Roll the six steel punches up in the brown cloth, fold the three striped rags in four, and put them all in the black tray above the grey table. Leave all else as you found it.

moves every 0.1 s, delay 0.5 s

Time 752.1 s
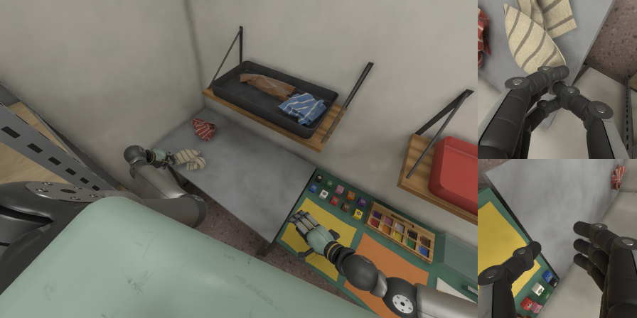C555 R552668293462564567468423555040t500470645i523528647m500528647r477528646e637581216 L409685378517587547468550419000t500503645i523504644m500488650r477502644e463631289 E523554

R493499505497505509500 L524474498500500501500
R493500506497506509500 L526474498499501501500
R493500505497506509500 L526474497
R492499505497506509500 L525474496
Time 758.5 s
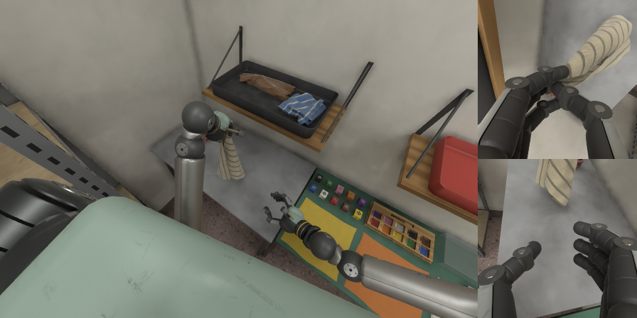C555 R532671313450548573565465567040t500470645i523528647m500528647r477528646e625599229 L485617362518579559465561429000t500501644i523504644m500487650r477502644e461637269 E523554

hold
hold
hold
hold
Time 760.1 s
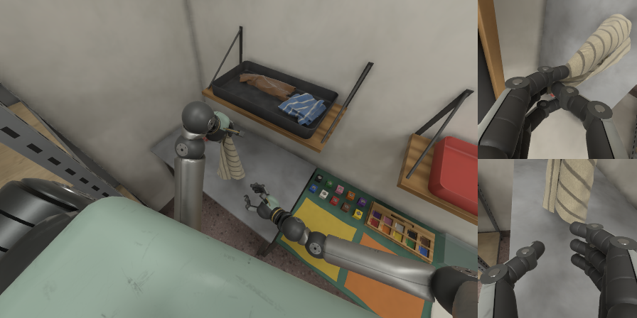C555 R508676328444541572572482567030t500475645i523523647m500523647r477524646e608612245 L485617362518579559465561429000t500501644i523504644m500487650r477502644e461637269 E523554

hold
hold
hold
R500499499
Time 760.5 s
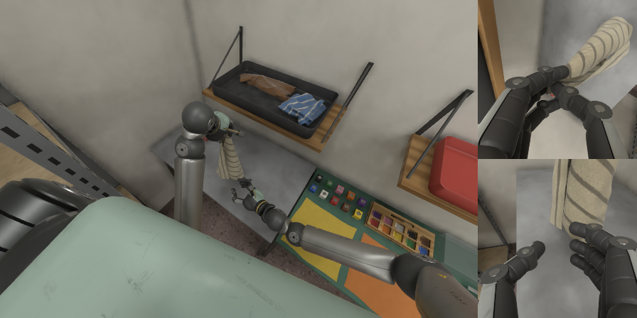C555 R496678335442538572575490566030t500475645i523523647m500523647r477523646e597617250 L485617362518579559465561429000t500501644i523504644m500487650r477502644e462637268 E523554

hold
R501499499
hold
hold
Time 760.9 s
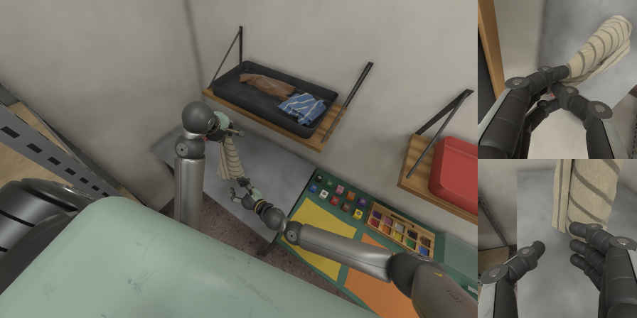C555 R496678336441538572574490566030t500475645i523523647m500523647r477523646e597617251 L485617362518579559465561429000t500501644i523504644m500487650r477502644e461637269 E523554

hold
hold
hold
hold
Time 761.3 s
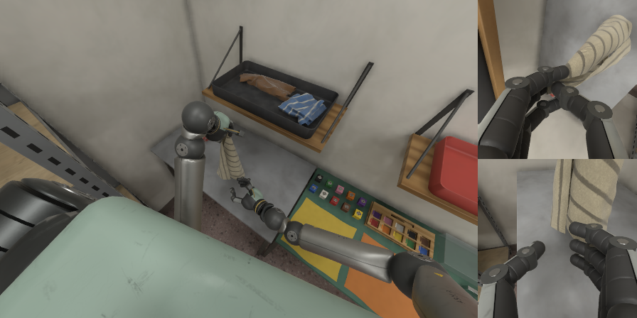C555 R496678336442538572574490566030t500475645i523523647m500523647r477523646e597617251 L485617362518579559465561429000t500501644i523504644m500487650r477502644e461637269 E523554

hold
R494505502500496500500
R487510505500491500500
R485512507500489500500
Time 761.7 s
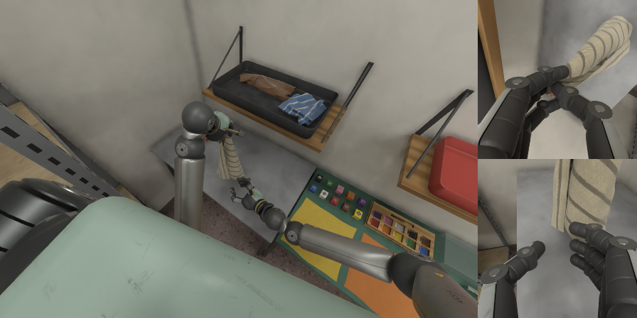C555 R496678336442538572574490566030t500475645i523523647m500523647r477523646e597617251 L485617362518579559465561429000t500501644i523504644m500487650r477502644e461637269 E523554

R486512508500489500500
R488511509499488501500
R492509510498488501500
R497506512498490501500
R500504512499493501500
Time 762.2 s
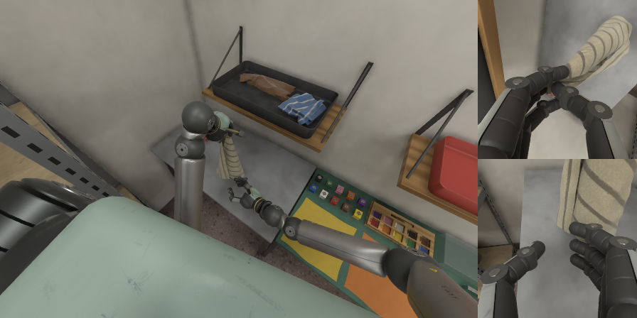C555 R492682338434538565567490574030t500475645i523523647m500523647r477523646e594617255 L485617362518579559465561429000t500501644i523504644m500487650r477502644e461637269 E523554

R503501512
R504500511
R505500511
R505500509e495496508
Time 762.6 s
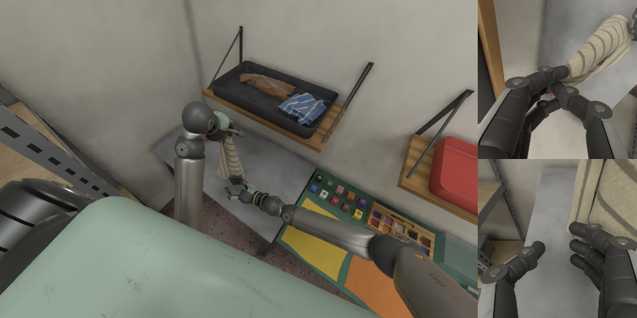C555 R488687342424538552554493584030t500475645i523523647m500523647r477523646e588615262 L485617362518579559465561429000t500501644i523504644m500487650r477502644e461637268 E523554

R503500505
hold
hold
hold
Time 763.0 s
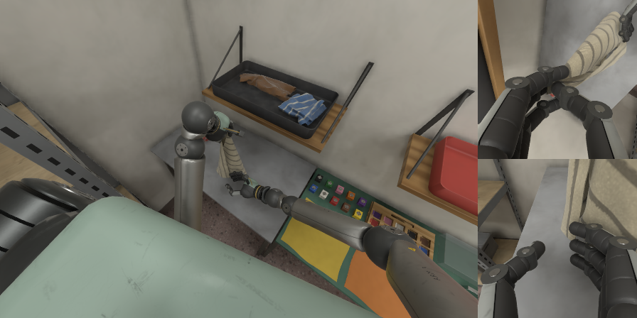C555 R489687348422538550552493585030t500475645i523523647m500523647r477523646e585614265 L485617362518579559465561429000t500501644i523504644m500487650r477502644e461637268 E523554

hold
hold
hold
hold
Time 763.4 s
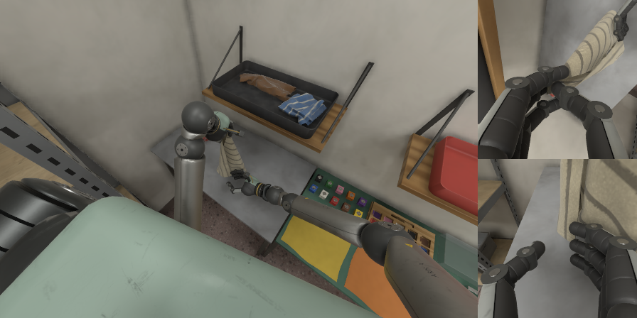C555 R490687349422538550552493585030t500475645i523523647m500523647r477523646e585613266 L485617362518579559465561429000t500501644i523504644m500487650r477502644e461637268 E523554

hold
hold
hold
hold
hold
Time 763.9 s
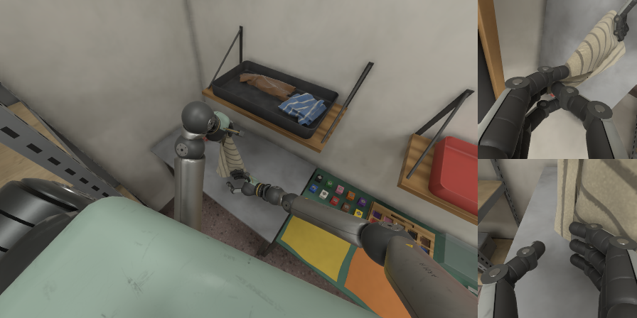C555 R490687349422538550552493585030t500475645i523523647m500523647r477523646e585613266 L485617362518579559465561429000t500501644i523504644m500487650r477502644e461637268 E523554

R504500503500497500500
R507500507500495500500
R504499509500494500500
R500500509500495500500
R495500507500496500500
R490499504500497500500
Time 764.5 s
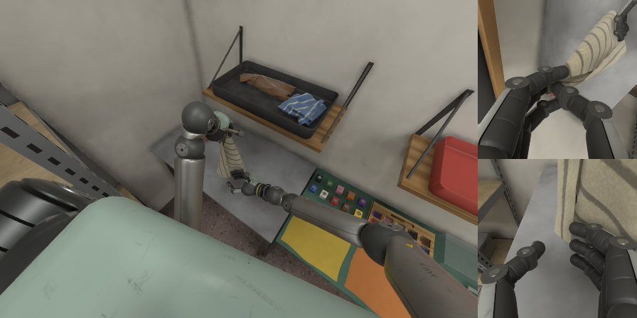C555 R490688349422538550551493586030t500475645i523523647m500523647r477523646e584612267 L485617362518579559465561429000t500501644i523504644m500487650r477502644e461637268 E523554

R489498502
R490499500
R493500499
hold
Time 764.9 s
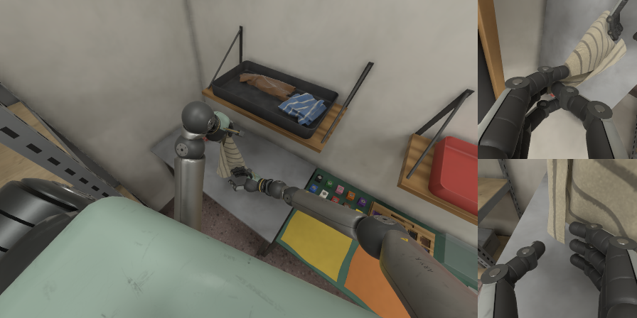C555 R492688354418538543544493589030t500475645i523523647m500523647r477523646e580611270 L485617362518579559465561429000t500501644i523504644m500487650r477502644e461637268 E523554

hold
hold
hold
hold
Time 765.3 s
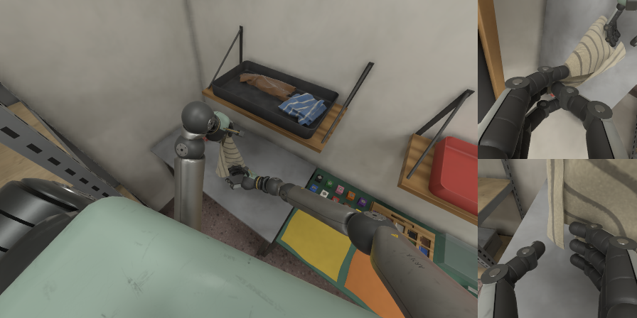C555 R487688355417538542542493590030t500475645i523523647m500523647r477523646e576611272 L485617362518579559465561429000t500501644i523504644m500487650r477502644e461637268 E523554

hold
hold
hold
hold
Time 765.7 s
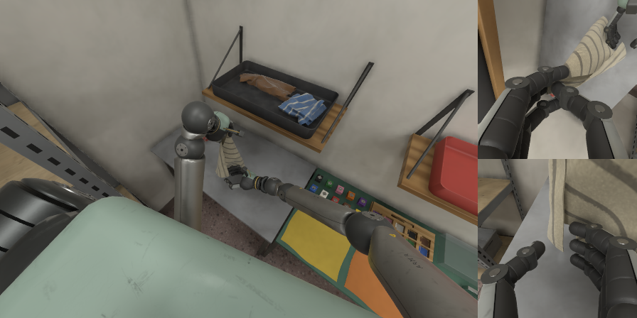C555 R487688355417538542542493590030t500475645i523523647m500523647r477523646e576611272 L485617362518579559465561429000t500501644i523504644m500487650r477502644e461637268 E523554

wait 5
R498498499t500504500i500496500m500496500r500497500
R497498500t500505500i500495500m500495500r500496500
R496498500t500505500i500495500m500495500r500496500
R496499500t500505500i500494500m500495500r500496500
Rt500505500i500495500m500495500r500496500
Rt500505500i500494500m500495500r500496500
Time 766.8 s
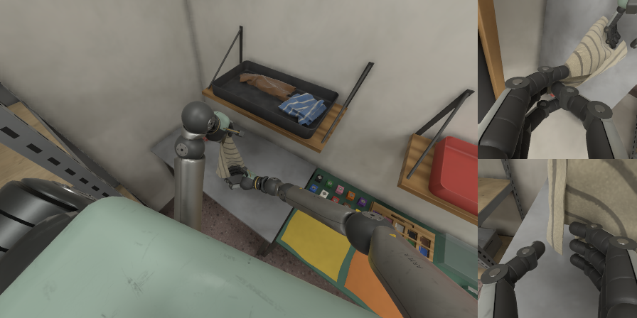C555 R487688355417538542543493590029t500476645i523522647m500522647r477523646e576611272 L485617362518579559465561429000t500501644i523504644m500487650r477502644e461637268 E523554

Rt500505500i500494500m500495500r500496500
Rt500505500i500494500m500495500r500496500
Rt500505500i500494500m500495500r500496500
Rt500505500i500494500m500495500r500496500
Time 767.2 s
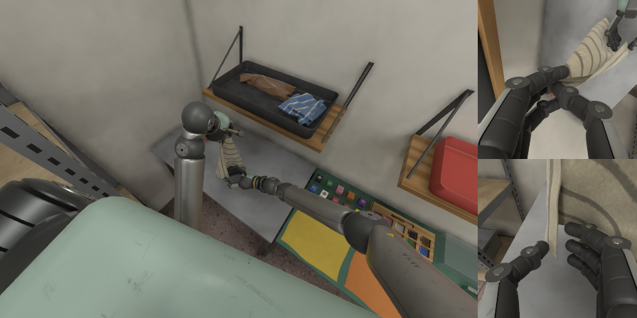C555 R485688355417538542542493590017t500482645i523516647m500516647r477518646e574611272 L485617362518579559465561429000t500501644i523504644m500487650r477502644e461637268 E523554

Rt500505500i500494500m500495500r500496500
Rt500505500i500494500m500495500r500496500
Rt500505500i500494500m500494500r500496500
Rt500506499m500493499r500495500
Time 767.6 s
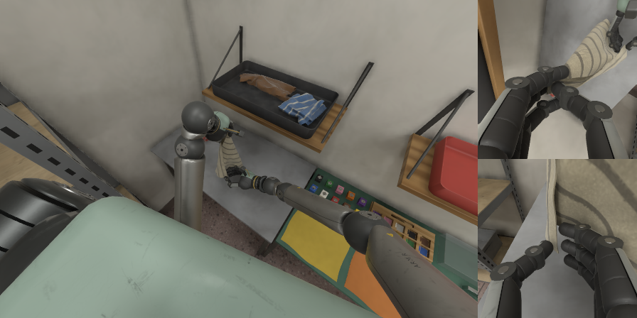C555 R485688355417538542542493590006t500487645i523509647m500511647r477514646e574611272 L485617362518579559465561429000t500501644i523504644m500487650r477502644e461637268 E523554

Rt500505499m500495499r500495500
Rt500503498m500497498r500495500
Rr500495500
Rr500495500
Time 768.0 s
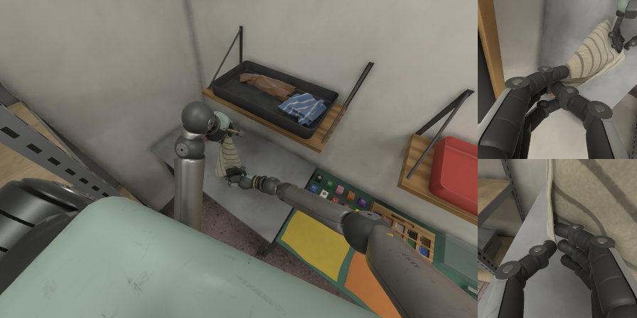C555 R485688355417538542542493590000t500490646i523503647m500508648r477509646e574611272 L485617362518579559465561429000t500501644i523504644m500487650r477502644e461637268 E523554

Rt500508497i500498498m500493497r500499499
Rt500512495i500495497m500491497r500498498
Rt500516493i500493497m500489496r500497497
Ri500495498
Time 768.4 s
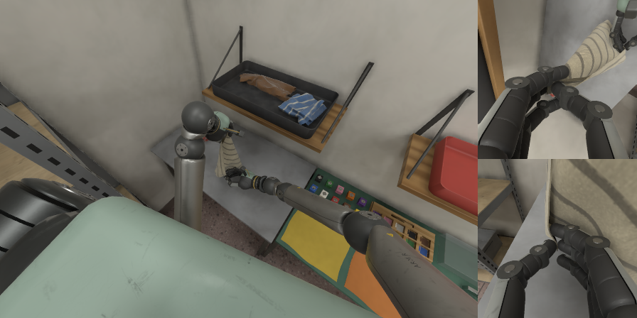C555 R485688355417538542542493590000t500490646i523500647m500508648r477504647e574611272 L485617362518579559465561429000t500501644i523504644m500487650r477502644e461637268 E523554

hold
hold
Rm500487495
hold
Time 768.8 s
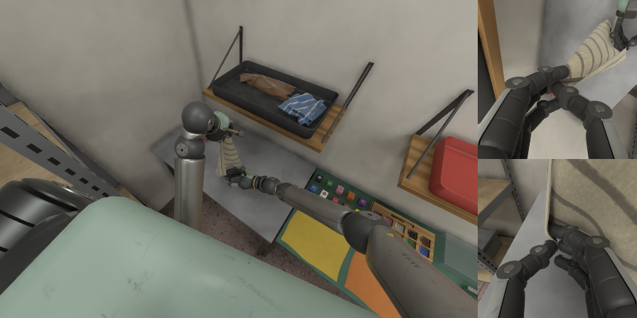C555 R485688355417538542542493590000t500492645i523497645m500509648r477500645e574611272 L485617362518579559465561429000t500501644i523504644m500487650r477502644e461637268 E523554

hold
R504494494500502498500 L500501499498494495500
R508489488501504496500 L500503500496488491500
R511488486502506495500 L501503499495486489500
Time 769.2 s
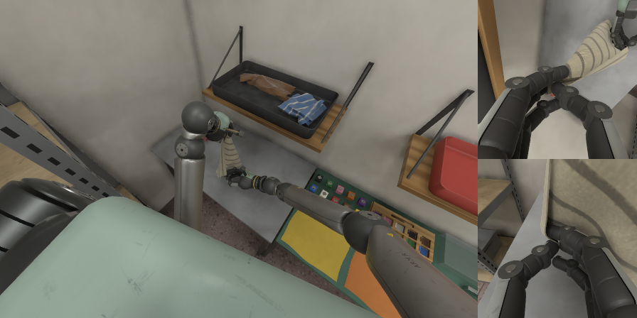C555 R485688355417538542542493590000t500493645i523495644m500510649r477499644e574611272 L485617362518579559465561429000t500501644i523504644m500487650r477502644e461637268 E523554

R511488487502506494500e526493494 L501503499495487489500
R510487487502505494500e524491495 L501504499495486489500
R510488487502505495500e520494494 L500504499495486489500
R509489487501505495500 L499505499494487489500
R509488488501505495500 L500505499494487489500
